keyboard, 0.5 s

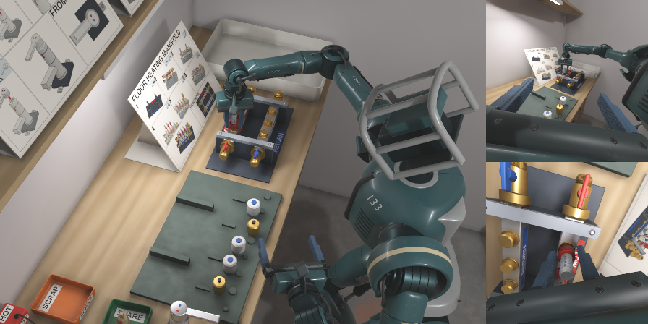R 27 1336 1388, 1 100 1, -98 1 -19, 34. L 147 1129 786, -19 7 98, 98 12 18, 110. Base. Camera 2241, 3 74 67, 100 -4 0

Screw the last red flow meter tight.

R> e44 x13
